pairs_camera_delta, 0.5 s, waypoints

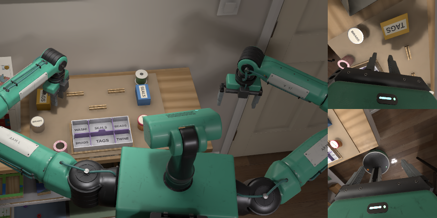R 251 -21 1679, -10 62 78, 99 8 6, 110. L -407 -38 1860, -10 63 77, 38 -69 62, 34. Base. Camera 1570, 10 -62 -78

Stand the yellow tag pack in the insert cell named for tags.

R: position x=+0 y=+0 z=+0 rotation rx=+0.1 ry=+0.0 rz=+0.0 | L: position x=-68 y=-39 z=+35 rotation rx=+3.3 ry=-18.0 rz=-22.1 | base forward=+0 left=+0 turn_left=+0.0
